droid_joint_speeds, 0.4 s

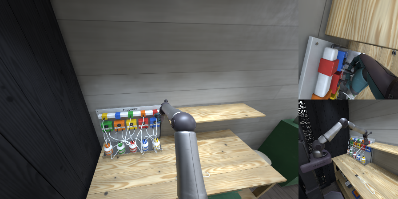R joints 10 55 6 56 8 45 101, 794 -17 397, 53 65 -54, 0 -64 -77, 1, tips 17 35 106, 18 57 108, 7 45 63, -10 43 56, -22 42 51. Torso joints 917. Base. Camera 34 142 1011, 87 -11 -47, -13 -99 0

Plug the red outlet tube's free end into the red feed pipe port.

[-0.02, 0.12, -0.01, -0.27, -0.02, 0.25, 0.00, 1.00, 0.000, 0.000, 0.000, 0.000, 0.000, 0.000, 0.000, 0.000, 0.000, 0.000, 0.000, 0.000, 0.000, 0.000, 0.000, 0.000, 0.000, 0.000, 0.000]
